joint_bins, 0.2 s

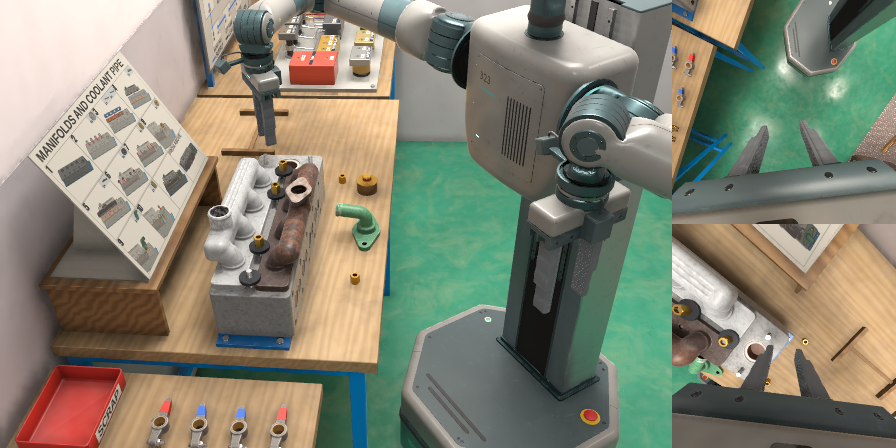R joints 104 79 -97 124 -83 95 50, 440 -439 166, 0 0 -100, -8 -100 0, 40. L joints 140 79 -110 134 -63 105 -34, 354 403 289, 0 0 -100, -100 2 0, 58. Torso joints 615. Base. Camera 955 901 970, -36 -71 -60, -88 48 -4

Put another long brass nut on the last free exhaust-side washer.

122 136 129 123 122 127 59 79 128 128 128 128 128 128 128 115 128 128 128 128
